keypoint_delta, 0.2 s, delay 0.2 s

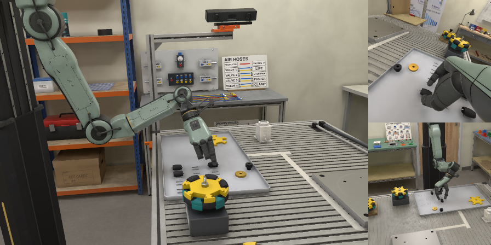R 88 475 1045, 31 95 3, 9 0 -100, 16, tips 20 32 149, 20 81 150, 8 53 89, -14 49 80. Base. Camera 517, -1 30 95, 100 4 0

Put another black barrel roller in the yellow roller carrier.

R501516500500499495499499504t500500500i500500500m500500500r500500500 B500500500
